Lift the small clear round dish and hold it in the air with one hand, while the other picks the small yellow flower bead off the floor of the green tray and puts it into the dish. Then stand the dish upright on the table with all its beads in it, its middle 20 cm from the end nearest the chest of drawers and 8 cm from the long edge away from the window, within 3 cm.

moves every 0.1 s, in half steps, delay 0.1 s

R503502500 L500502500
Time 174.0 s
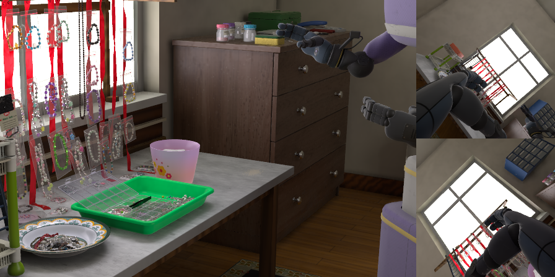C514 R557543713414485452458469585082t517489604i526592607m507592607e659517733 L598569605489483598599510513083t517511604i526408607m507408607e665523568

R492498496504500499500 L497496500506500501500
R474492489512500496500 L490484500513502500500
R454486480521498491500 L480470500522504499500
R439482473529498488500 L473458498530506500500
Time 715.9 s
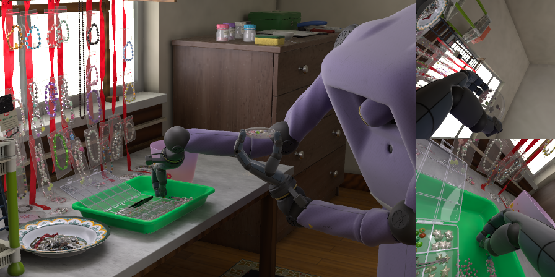C514 R471654721501600502465498594000t516539604i526543606m507543606e555612710 L532590623500400500600500494060t517497606i526422607m507422607e605621573

hold
hold
hold
hold
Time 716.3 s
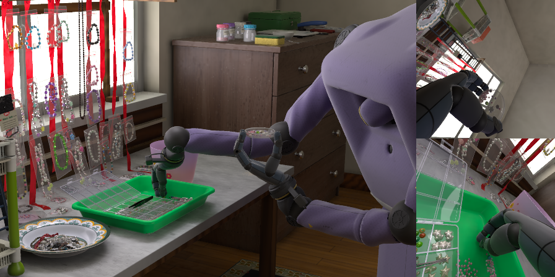C514 R471654721501600502465498594000t516539604i526543606m507543606e555612710 L532590623500400500600500494060t517497606i526422607m507422607e605621573

hold
hold
hold
hold
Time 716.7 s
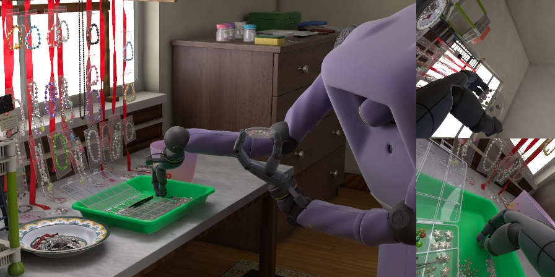C514 R471654721501600502465498594000t516539604i526543606m507543606e555612710 L532590623500400500600500494060t517497606i526422607m507422607e605621573

hold
hold
hold
hold
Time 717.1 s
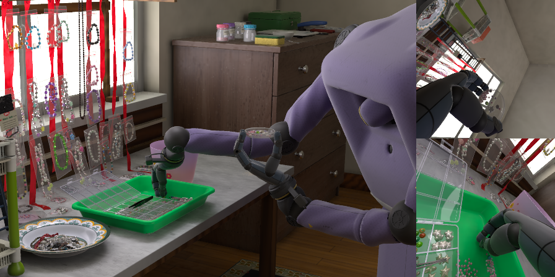C514 R471654721501600502465498594000t516539604i526543606m507543606e555612710 L532590623500400500600500494060t517497606i526422607m507422607e605621573

hold
hold
hold
hold
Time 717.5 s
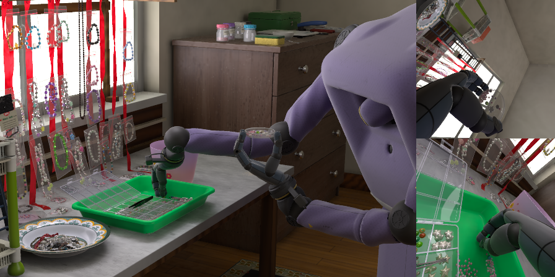C514 R471654721501600502465498594000t516539604i526543606m507543606e555612710 L532590623500400500600500494060t517497606i526422607m507422607e605621573

hold
hold
hold
hold
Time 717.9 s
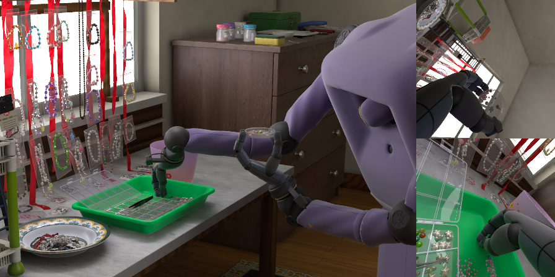C514 R471654721501600502465498594000t516539604i526543606m507543606e555612710 L532590623500400500600500494060t517497606i526422607m507422607e605621573

hold
hold
hold
hold
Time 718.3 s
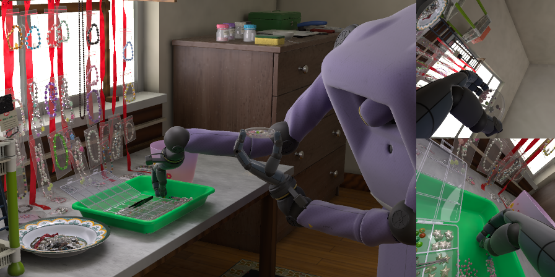C514 R471654721501600502465498594000t516539604i526543606m507543606e555612710 L532590623500400500600500494060t517497606i526422607m507422607e605621573

hold
hold
hold
hold
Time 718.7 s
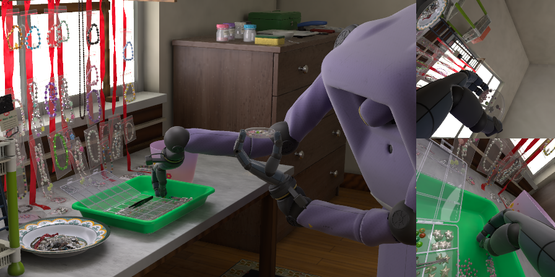C514 R471654721501600502465498594000t516539604i526543606m507543606e555612710 L532590623500400500600500494060t517497606i526422607m507422607e605621573

hold
hold
hold
hold
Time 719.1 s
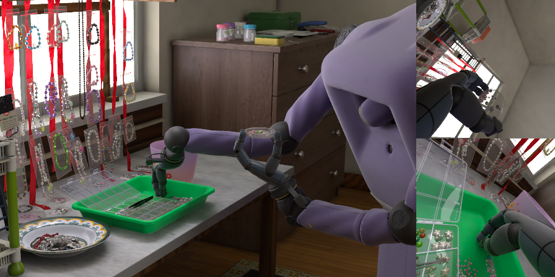C514 R471654721501600502465498594000t516539604i526543606m507543606e555612710 L532590623500400500600500494060t517497606i526422607m507422607e605621573

hold
hold
hold
hold
